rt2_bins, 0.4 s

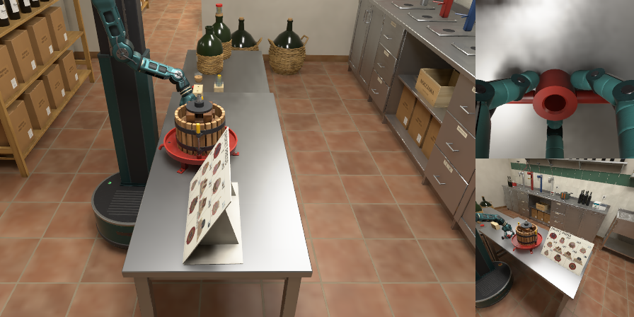R 61 339 20, 0 -1 -100, -53 -85 1, 39, tips 0 -27 153, 24 14 153, -25 14 153. Base. Camera 1760 592 982, -82 -1 -57, -2 100 2

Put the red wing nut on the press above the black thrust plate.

0 128 128 128 128 128 128 218 128 137 122 115 120 119 142 120 119 128 128 128
